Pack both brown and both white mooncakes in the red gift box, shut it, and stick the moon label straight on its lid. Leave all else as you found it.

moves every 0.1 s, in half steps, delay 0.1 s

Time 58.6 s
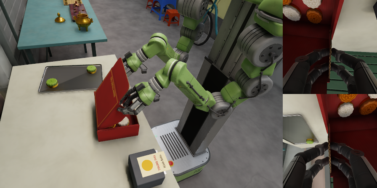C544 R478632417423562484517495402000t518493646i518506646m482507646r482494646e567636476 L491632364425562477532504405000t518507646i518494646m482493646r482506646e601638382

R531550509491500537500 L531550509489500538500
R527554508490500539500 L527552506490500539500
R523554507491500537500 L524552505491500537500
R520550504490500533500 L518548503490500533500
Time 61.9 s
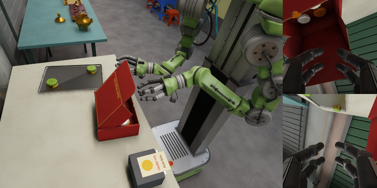C544 R477632439400502508493528404022t518480647i518519647m482519646r482481647e581638498 L509624383407532484503464407027t518522647i518479647m482478646r482522646e636634372

R398518491533480508500e492518435 L502476515468516480500
R398518491532480505500 L502474515468518480500
R398518491532482505500 L500478515471518479500
R398516491534482506500 L500478515471516479500
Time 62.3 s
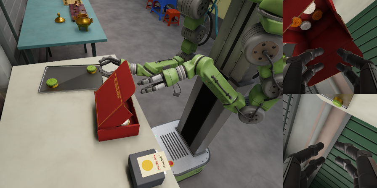C544 R454635437400496495503551414022t518481647i518519647m482519646r482481647e580641484 L510619387410542488485444418027t518522647i518479647m482478646r482522646e628633374

R398518491534480506500 L500478515470516481500
R398518491531480507500 L499478516470518481500
R398516491531480507500 L497478518470518481500
R398516491534482506500 L494478519471518479500
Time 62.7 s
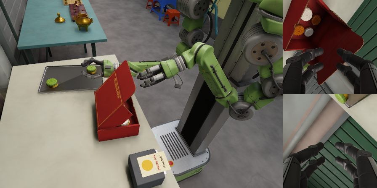C544 R433638434402494480510570429022t518481647i518519647m482519646r482481647e566643474 L510614390416553488466432435027t518522647i518479647m482478646r482522646e618630377

R400516491534482506500 L492480519473516479500
R403516490532482505500 L489482522473518479500
R409516492530482505500e399470489 L484482525473518479500
R429512493524486505500e420480495 L480482525473520479500e469480514
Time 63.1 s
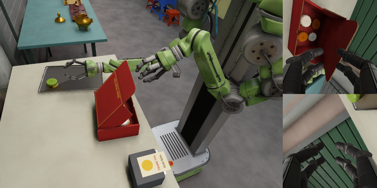C544 R414641432406495467514584448022t518481647i518519647m482519646r482481647e544633469 L508610394422562486450427453027t518522647i518479647m482478646r482522646e606624381

R453510496516492503500e461488499 L480484525475520480500e451460523
R477504499508496500500 L484486520478514483500e453468524
Re489496501 L489490516484510489500e463482520
Re498498499 L495494509492506493500e480492511
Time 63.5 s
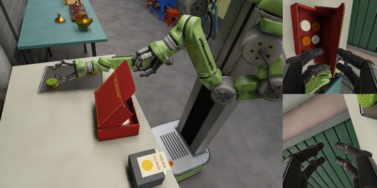C544 R400643430409498459515591462022t518481647i518519647m482519646r482481647e532631468 L504606399431571483433429478027t518522647i518479647m482478646r482522646e596616386

hold
hold
hold
hold
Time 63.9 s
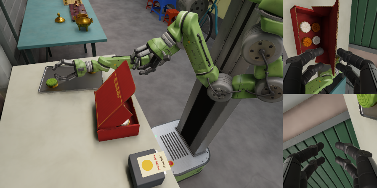C544 R400643430409499459516591463022t518481647i518519647m482519646r482481647e532631468 L503605400433572482430431482027t518522647i518479647m482478646r482522646e593615387

hold
R509506492504492501500e503508503 L492502498t500495500i500505500m500504500r500495500e486508506
R519510485508484500500e501510502 L481506494e474512509
R528514477514476502500 L467518492t500495500i500505500m500504500
R533516472518470503500 L461526492t500495500i500505500m500504500r500495500
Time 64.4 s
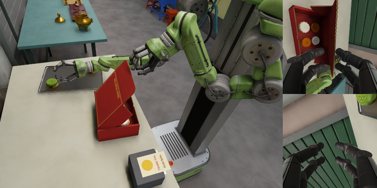C544 R402644428412500453517592466022t518481647i518519647m482519646r482481647e532632469 L501606400433572482430431482021t518518647i518482647m482481646r482519646e591617388

R537520467518466503500 L469526493t500495500i500505500m500504500r500495500
R537518467518464501500 L481520494t500495500i500505500m500504500
R537518467518464501500 L493512496t500495500i500505500m500504500r500495500
R535518467518464503500 Lt500495500i500505500m500504500r500495500
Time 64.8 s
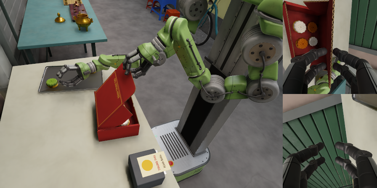C544 R409648421425506434522596484022t518481647i518519647m482519646r482481647e532632470 L494611398433572482430431482009t518512647i518487647m482485646r482514646e587619389

R535516467520466504500 Lt500495500i500505500m500504500r500495500
R537516467520466504500 L502502501t500499500i500505500m500505500r500495500
R537516465520464502500 Lt500501500i500502500m500505500r500495500
R536518465518464501500 L502504501499502502500i500500499m500505500r500495500
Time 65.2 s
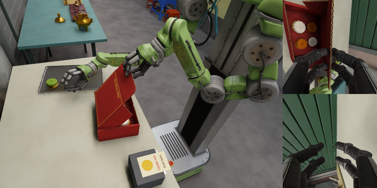C544 R418652413444515419521598503022t518481647i518519647m482519646r482481647e529630471 L493611398433572482430431482001t518508647i518491647m482490646r482509647e587620389

R534518464518464501500e468474495 L506508502498502508500i500500499m500505500r500500499e502506499
R535518467520466502500e469474493 L512512503497500518500t500491496i500513494m500511495r500488494e534530491
R535516467520466504500 L520520504494500527500t500482491i500525487m500522487r500476486
R536516465518464503500 L524522505492500535500t500476487i500532481m500530480r500467480
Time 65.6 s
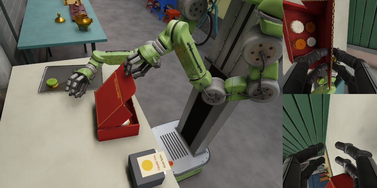C544 R426656406466527410516596522022t518481647i518519647m482519646r482481647e523625469 L494612398429568482435426483000t518509647i518493646m482493647r482509647e590623388

R536516463518464501500 L522522504490500539500i500530482m500528482
R536518463520466502500 L520522504490500539500t500478487
R536518465520466502500 L518522503490500539500
R536516465520466502500 L514522502490500539500
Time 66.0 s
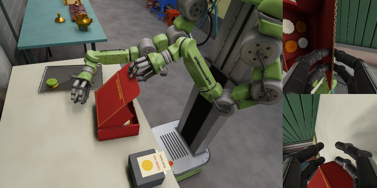C544 R434660398489539409506592539022t518481647i518519647m482519646r482481647e516621466 L498616399414545478456411489000t518508646i518495645m482495646r482507646e606633381

R536516465520466504500 L514524502490500541500
R536518463518466503500 L513526504490500541500
R538520463516470501500 L512530503490500539500
R539522468515474500500 L510536503490500539500
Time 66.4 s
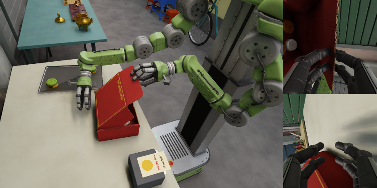C544 R441663391508550414494586550022t518481647i518519647m482519646r482481647e509615460 L501619400405521476480402495000t518508647i518495645m482495645r482508647e618637371

R534522477508484500500 L508548502490500541500
R525518485 L502558501490500541500i500528483m500526484r500467479
R516514494502500501500 L482566497490500541500
L459570492491500537500
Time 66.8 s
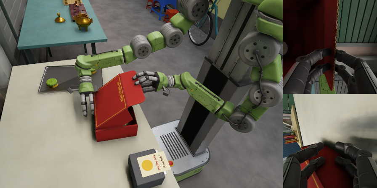C544 R448667385521557421486582555022t518481647i518519647m482519646r482481647e507612456 L502626400404491475509400502000t518509647i518496645m482496645r482508647e622639367

L451554490493500525500
Rr500500499 L457534489496500513500i500530481m500528482r500469481
L475518493498500506500t500480489i500532479m500530480
Rm500502501
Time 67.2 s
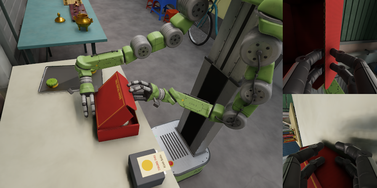C544 R450668385522558422485581556022t518481647i518519647m482519646r482481647e507612456 L495637399409465477534406508000t518506645i518493647m482492647r482507646e617644374

L493508496
hold
hold
Rm500501500 L502502499503498489500t500484492i500530481m500527483r500473485
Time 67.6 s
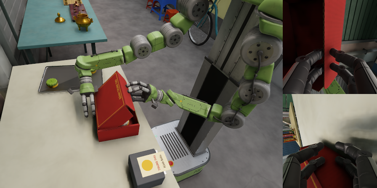C544 R450668385523558422484581556022t518481647i518519647m482519647r482481646e507612455 L494637398410463478536407508000t518506645i518492648m482492648r482507646e616644375

Rr500499501 L512496502504496480500t500493497i500513494m500512494r500488495
L524488503507498471500t500501500i500499500m500499500r500501500
L534482506508498465500t500501500i500499500
L545484511509500471500t500502500i500499500m500498500r500503500
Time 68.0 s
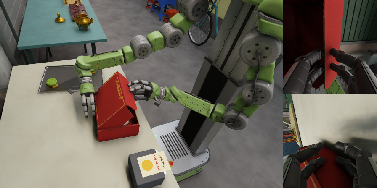C544 R450668385522558422485581556022t518481647i518519647m482519647r482480647e507613456 L497636399406474476525403506000t518507645i518491648m482491648r482507646e619642371

L552488513506500479500i500498499m500498499r500503500
Rr500501500 L555490512505500483500t500504499i500495499m500495499r500505500
Rm500499500 L553486512505498483500t500512500i500489499m500489499r500510500
L532472505505498476500t500518501i500485500m500485500r500515501
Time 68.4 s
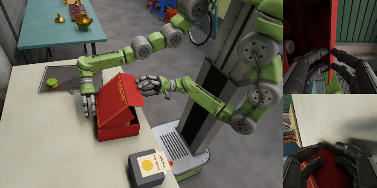C544 R450669385521558421485581556022t518481647i518519647m482520647r482480647e508614456 L508633402403492476507400502005t519510645i518489647m482489647r482511646e623639363

L508458500507498471500t500519501i500482500m500483500r500518501
L496452499510500467500t500516501i500484500m500484500r500517501
L494452500510500465500t500508500r500511500
L490456499508500465500
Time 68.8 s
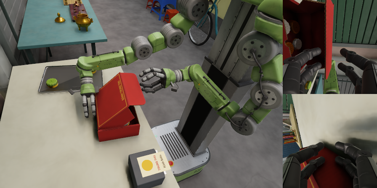C544 R450669385521558421486581556022t518481647i518519647m482519647r482481647e508614456 L511626402404514475487401497044t519531646i518471647m482471647r482529647e621636362

L486462498508500465500m500498500
L481470494508500465500
L476478495508500465500
L471488493508500465500
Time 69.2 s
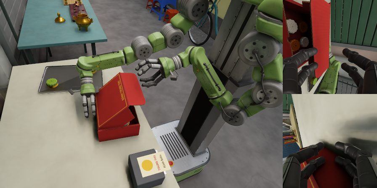C544 R450669385521558421486581556022t518481647i518519647m482519647r482481647e508614456 L508619402410537477465407491052t519534646i518466647m482465647r482534647e613635374

L467492492508500465500
L465494490508500465500
L467496490508500467500
L473498492506500473500
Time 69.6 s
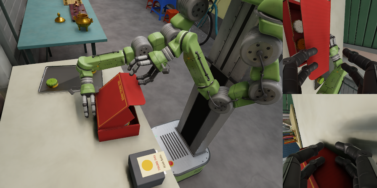C544 R450669385521558421486581556022t518481647i518519647m482519647r482481647e508614456 L501616400425563481439422484053t519534646i518466647m482465647r482534647e598629385

L483498495506500481500
L492500498
hold
hold
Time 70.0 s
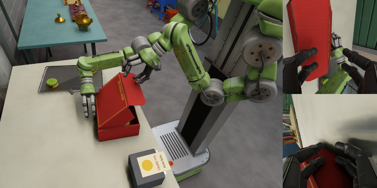C544 R450669385521558421486582556022t518481647i518519647m482519647r482481647e508614456 L496616399435574483428433481053t519534646i518466647m482465647r482535647e588624389

hold
hold
hold
L502512499
L502522499
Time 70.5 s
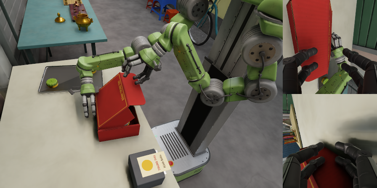C544 R450669385521558421486582556022t518481647i518519647m482519647r482481647e508614456 L496616399435574483428433481053t519534646i518466647m482465647r482535647e588624388

L502538499500498500500
L502550501
L498554499
L492556498
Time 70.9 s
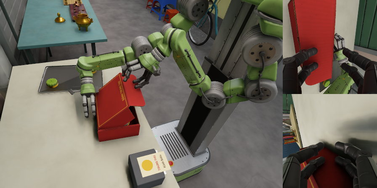C544 R450669385521558421486582556022t518481647i518519647m482519647r482481647e508614456 L496623399435574483428433481052t519534646i518466647m482466647r482535647e591627387

L490556497
L490556497
L492556498
L494558498
